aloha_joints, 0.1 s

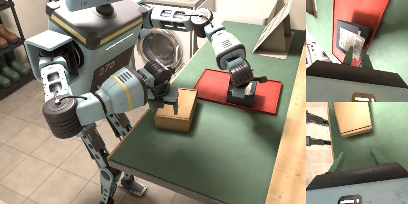R joints 111 42 -83 113 102 -80 -37, 433 -109 997, -10 32 -94, 95 30 0, 76. L joints 120 10 -122 55 91 -101 54, 599 247 928, -15 62 -77, 17 -75 -64, 24. Torso joints 434. Base. Camera 906 -826 1662, -48 65 -59, 83 56 -5
[2.089, 0.167, -2.126, 0.965, 1.583, -1.768, 0.949, 0.22, 1.943, 0.733, -1.446, 1.964, 1.785, -1.400, -0.654, 0.69, 0.434, 0.000, 0.000, 0.000]

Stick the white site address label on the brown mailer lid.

[2.090, 0.172, -2.126, 0.968, 1.581, -1.766, 0.948, 0.00, 1.944, 0.731, -1.446, 1.964, 1.785, -1.401, -0.652, 0.69, 0.434, 0.000, 0.000, 0.000]
